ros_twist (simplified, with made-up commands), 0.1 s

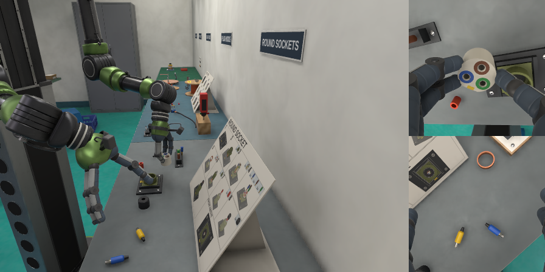R 490 -308 200, 55 -12 -83, -30 -95 -6, 126, tips 0 -75 146, 12 74 147, -12 74 147. L 420 84 105, 0 22 -98, 0 -98 -22, 32, tips 0 27 144, 12 -23 146, -12 -23 146. Base. Camera 777 -728 531, -23 90 -37, 97 24 0

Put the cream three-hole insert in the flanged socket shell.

right_twist: {linear: {x: 0.000, y: 0.000, z: 0.000}, angular: {x: 0.00, y: 0.00, z: 0.00}}
right_gripper: {position: 0.126}
right_thumb: {thumb_x: 0.000, thumb_y: 0.000, thumb_z: 0.000}
right_index: {index_x: 0.000, index_y: 0.000, index_z: 0.000}
right_middle: {middle_x: 0.000, middle_y: 0.000, middle_z: 0.000}
left_twist: {linear: {x: -0.042, y: -0.051, z: -0.011}, angular: {x: -0.05, y: -0.05, z: 0.70}}
left_gripper: {position: 0.017}
left_thumb: {thumb_x: 0.000, thumb_y: 0.000, thumb_z: 0.000}
left_index: {index_x: 0.000, index_y: 0.000, index_z: 0.000}
left_middle: {middle_x: 0.000, middle_y: 0.000, middle_z: 0.000}
cmd_vel: {linear: {x: 0.000, y: 0.000}, angular: {z: 0.00}}
